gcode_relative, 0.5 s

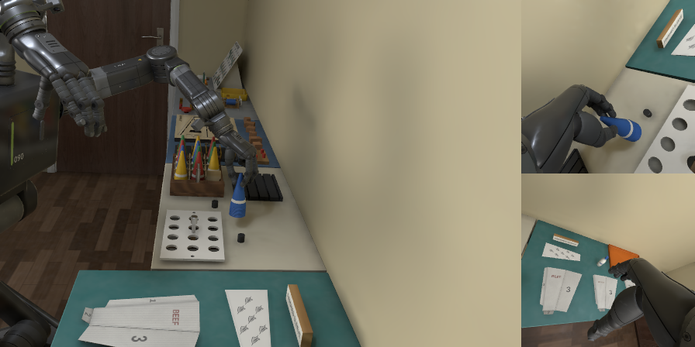R 401 -321 435, 0 0 -100, 99 -15 0, 96, tips 15 -12 123, 21 106 124, 4 106 125, -13 107 122, -28 104 102. L 599 188 154, 6 -1 -100, -98 17 -6, 11, tips 15 -34 124, 24 -59 125, 6 -61 125, -10 -42 56, -22 -42 51. Base. Camera 819 -1018 680, -12 92 -38, 98 17 10

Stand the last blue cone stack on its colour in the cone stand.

T1 G91 G1 X0.1 Y0.8 Z0.1
T2 G91 G1 X-55.1 Y100.5 Z9.5 A0.0 B0.0 C0.0 S0.0
T2 M100 (thumb) -1.0 2.6 1.0
